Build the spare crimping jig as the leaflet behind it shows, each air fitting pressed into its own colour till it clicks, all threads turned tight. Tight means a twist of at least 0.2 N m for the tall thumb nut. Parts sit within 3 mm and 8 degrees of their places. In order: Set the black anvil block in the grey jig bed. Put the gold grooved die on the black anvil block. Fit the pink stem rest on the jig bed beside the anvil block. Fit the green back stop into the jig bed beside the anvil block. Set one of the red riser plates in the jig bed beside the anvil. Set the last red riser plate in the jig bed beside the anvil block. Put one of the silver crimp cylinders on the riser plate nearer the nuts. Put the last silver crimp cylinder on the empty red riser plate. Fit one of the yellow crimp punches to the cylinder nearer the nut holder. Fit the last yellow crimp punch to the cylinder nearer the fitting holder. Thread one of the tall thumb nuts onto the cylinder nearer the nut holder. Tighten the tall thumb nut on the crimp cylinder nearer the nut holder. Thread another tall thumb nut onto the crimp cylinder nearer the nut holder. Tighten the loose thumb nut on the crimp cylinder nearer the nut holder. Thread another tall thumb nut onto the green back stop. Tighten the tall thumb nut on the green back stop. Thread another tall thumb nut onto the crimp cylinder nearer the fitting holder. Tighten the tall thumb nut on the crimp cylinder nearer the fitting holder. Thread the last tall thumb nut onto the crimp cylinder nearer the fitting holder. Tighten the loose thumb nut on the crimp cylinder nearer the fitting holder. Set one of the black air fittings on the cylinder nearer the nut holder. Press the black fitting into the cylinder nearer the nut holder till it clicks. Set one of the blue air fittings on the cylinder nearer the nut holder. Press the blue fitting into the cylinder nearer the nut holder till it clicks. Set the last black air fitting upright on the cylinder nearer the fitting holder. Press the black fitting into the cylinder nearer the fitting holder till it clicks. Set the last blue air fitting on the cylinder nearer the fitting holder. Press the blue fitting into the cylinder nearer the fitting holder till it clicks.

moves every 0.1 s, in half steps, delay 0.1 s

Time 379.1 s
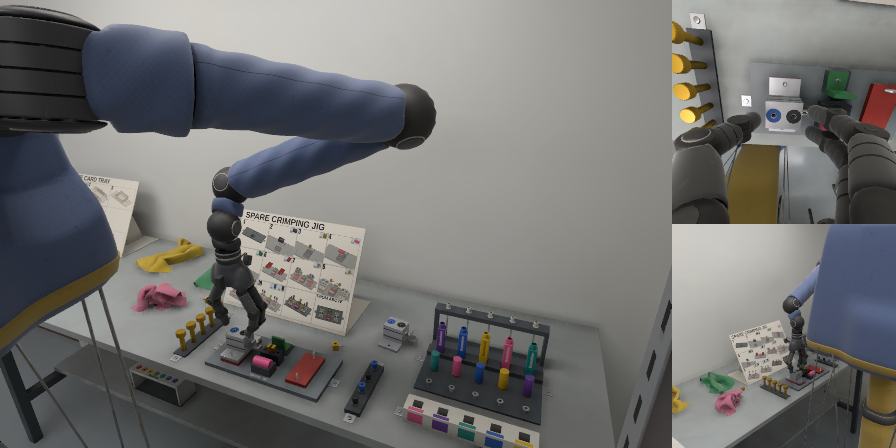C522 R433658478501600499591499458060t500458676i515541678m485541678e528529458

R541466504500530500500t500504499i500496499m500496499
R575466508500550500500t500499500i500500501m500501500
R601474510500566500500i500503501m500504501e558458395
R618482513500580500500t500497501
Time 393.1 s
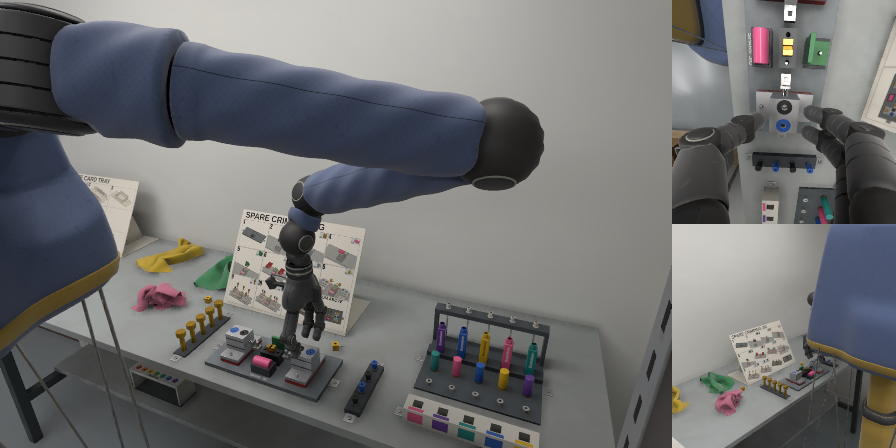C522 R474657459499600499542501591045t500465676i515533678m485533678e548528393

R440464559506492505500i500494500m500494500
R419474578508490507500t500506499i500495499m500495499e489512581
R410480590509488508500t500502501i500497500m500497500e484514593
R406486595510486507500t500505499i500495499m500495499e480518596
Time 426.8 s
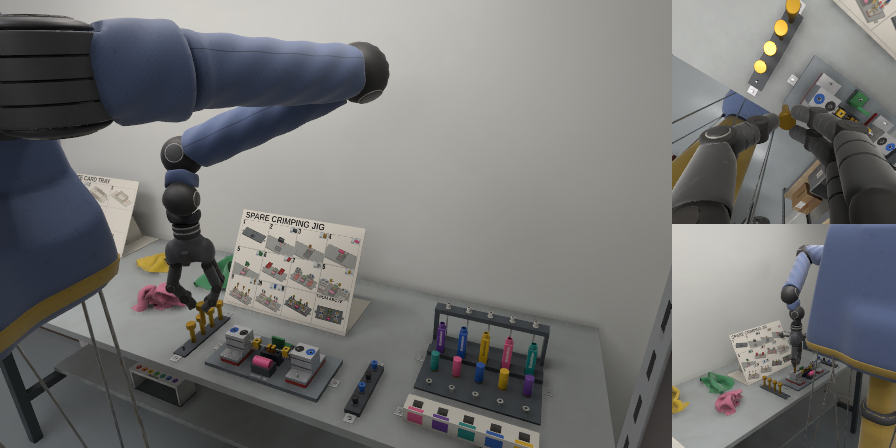C522 R414640475500600500599500515013t500483676i515518677m485518678e511510484

R556546472499432498500e559528419
R541564481500438497500
R520564490500452497500
R506550495500472500500
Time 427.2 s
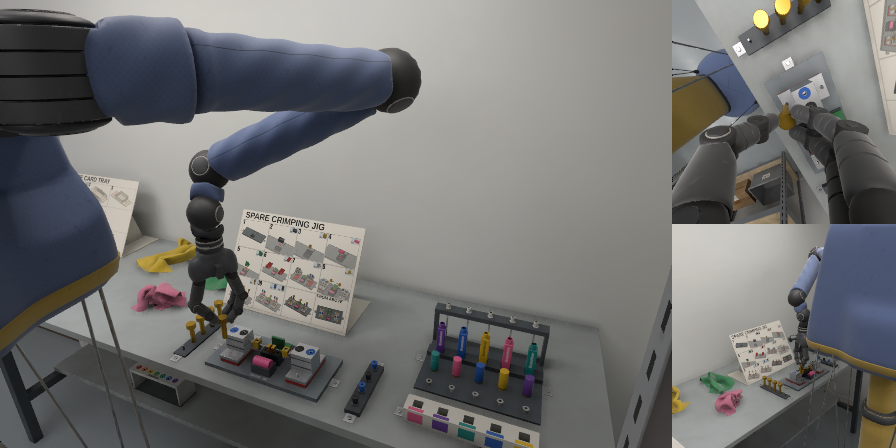C522 R426648469500600500580500561013t500483676i515518677m485518678e523515470

R499526498500488500500
hold
hold
R497496500
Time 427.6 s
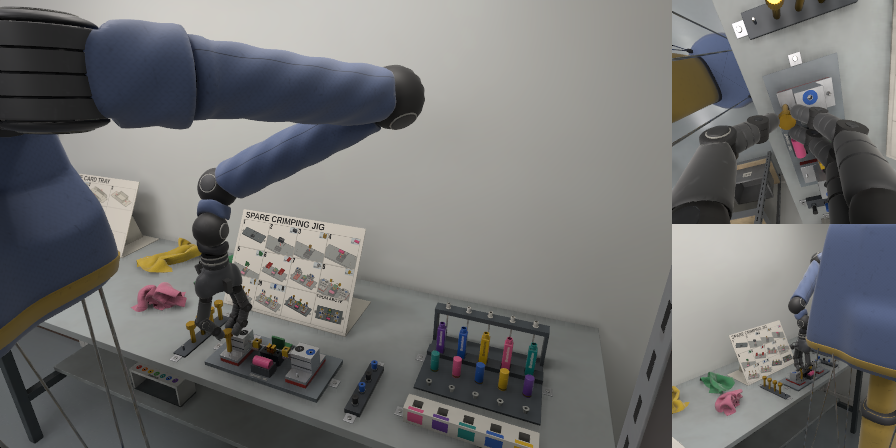C522 R428656468500600500571500570013t500483676i515518677m485518678e524521467

hold
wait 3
R500500500
R500502500497500500500
R499504498
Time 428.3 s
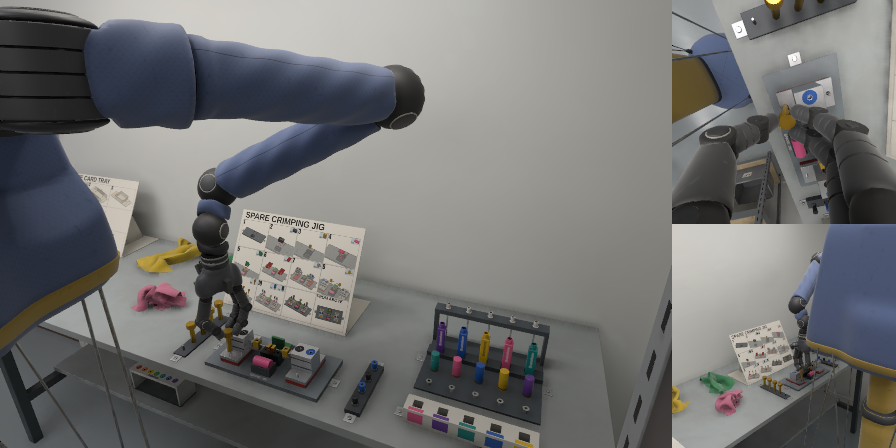C522 R428656469500600500571500570013t500483676i515518677m485518678e524521467

R497504500
R497506500
R497506500
R497504500
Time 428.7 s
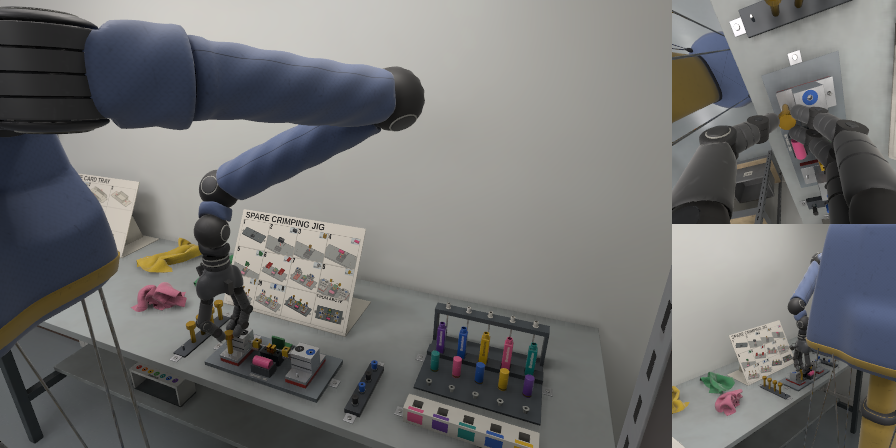C522 R428657469500600498571501570013t500483676i515518677m485518678e524522467

R497502500500502500500
R498500501500522500500
R498500501501548502500e509502483
R498500501501574502500
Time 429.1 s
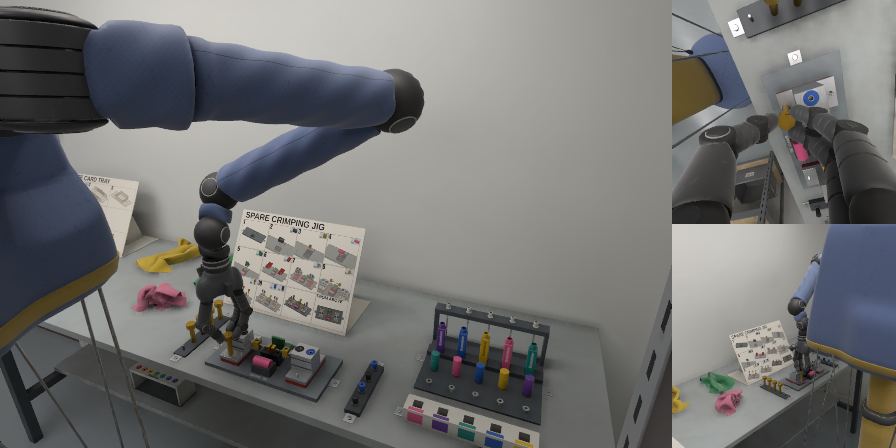C522 R428658469500600498575501566012t500482676i515517677m485517677e524523466

R498500501500592500500
R498500501500600500500
R498500501500602500500e515514476
R500500500501604502500
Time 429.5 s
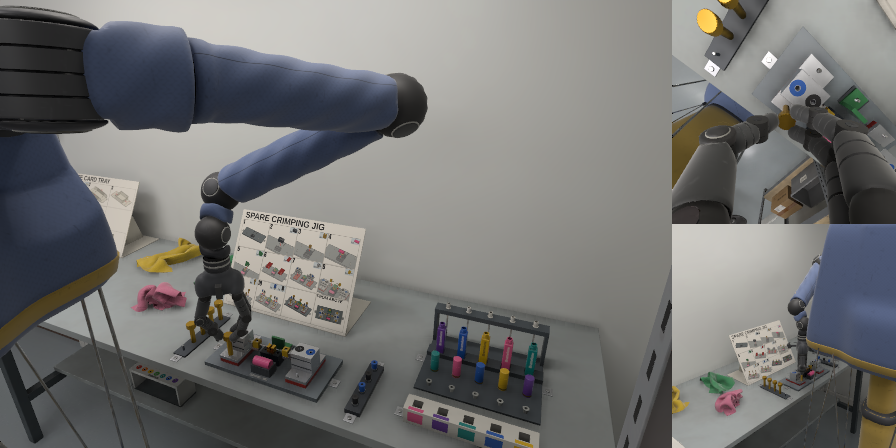C522 R428658469499600499599501512012t500482676i515517677m485517677e525525464

R500500500500604500500e510510480
R500500500500604500500
R500500500500602500500e508508484
R500500500501602502500
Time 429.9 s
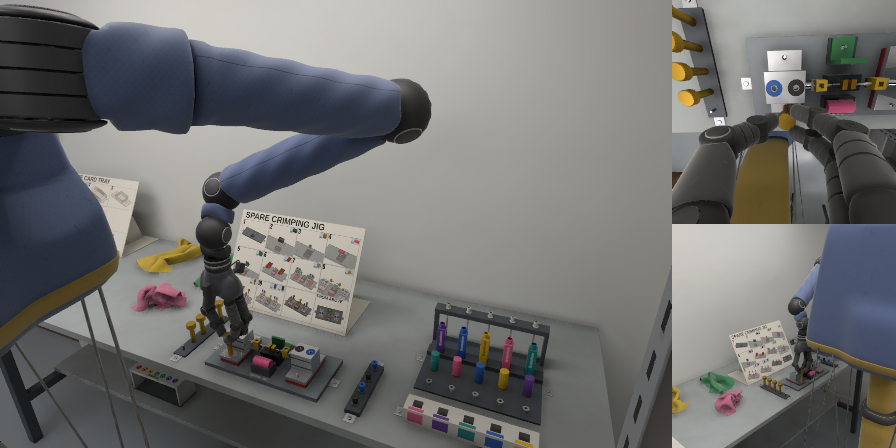C522 R428658469499600499581501442012t500482676i515517677m485517677e527527461

R500500500500600500500
R502500499500598500500e505512484
R502500499500598500500
R500500497500600500500
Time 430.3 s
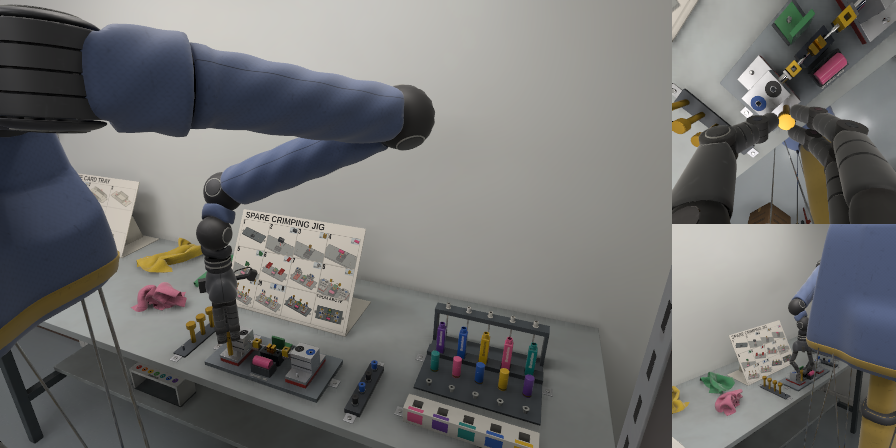C522 R428658470499600500523501403012t500482676i515517677m485517677e528529459

R500500497500600500500e506510485
R500500497500596500500
R500500497500596500500e506508488
R500500497502598499500
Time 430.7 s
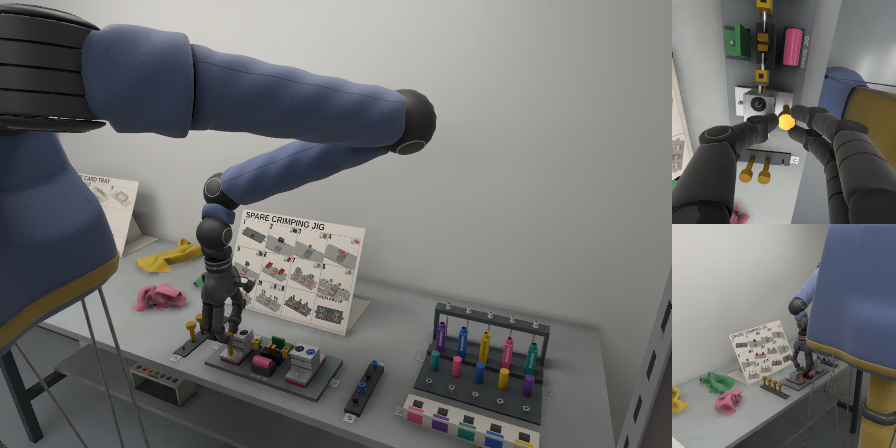C522 R429659470499600501455500411012t500482676i515517677m485517677e528532457

R499498498502598499500e505510491
R498498497501598502500
R498500497501598502500e505508486
R498498497500598500500
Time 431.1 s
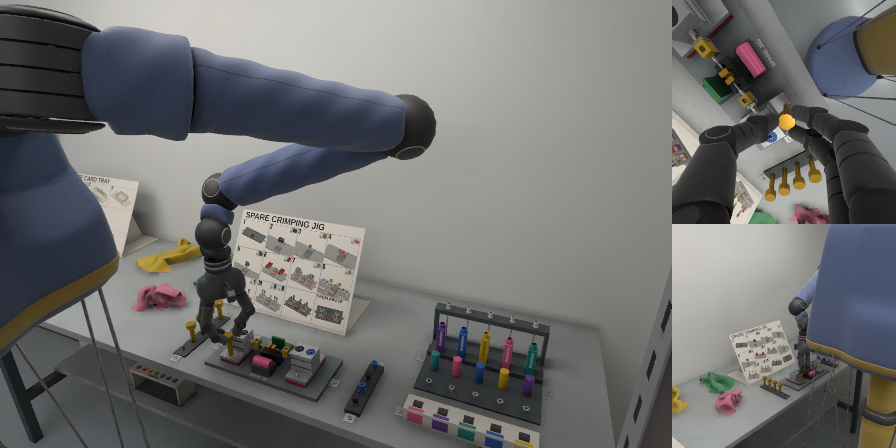C522 R429659469501600501408501462012t500482676i515517677m485517677e528534456

R498498497500596500500
R496500498500596500500e507508490
R496498498501596502500
R496498498501598502500e506504488
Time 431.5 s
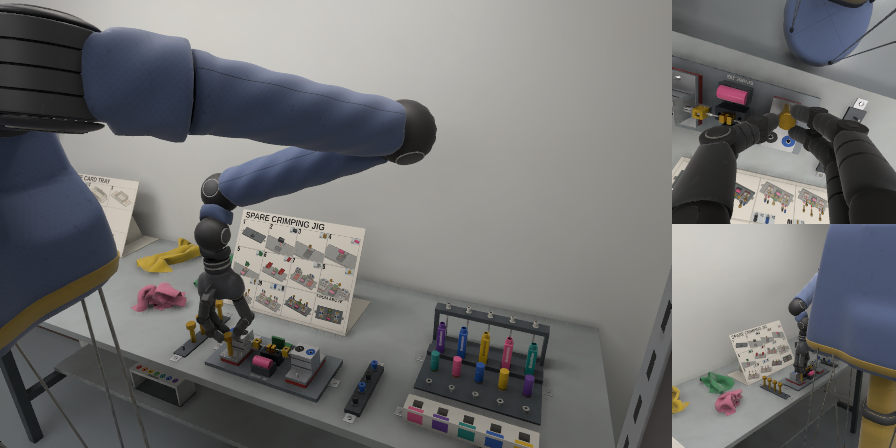C522 R429659469501600501405501530012t500482676i515517677m485517677e528536456

R496500498500598500500
R497498500500596500500
R497498500500596500500e508508484
R497498500501598502500m500491497
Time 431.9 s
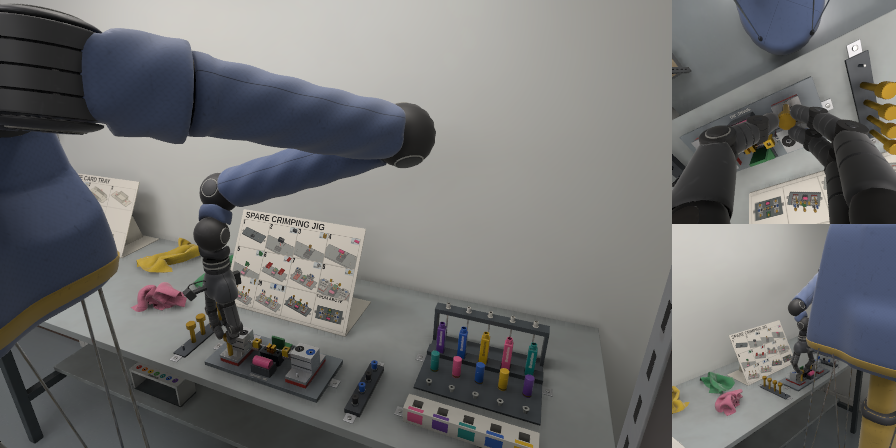C522 R429659468501600499447501585012t500482676i515517677m485517677e528537455

R496498501501600502500e508504484
R497498500500586500500
R498498501500548500500
R498498501500516500500
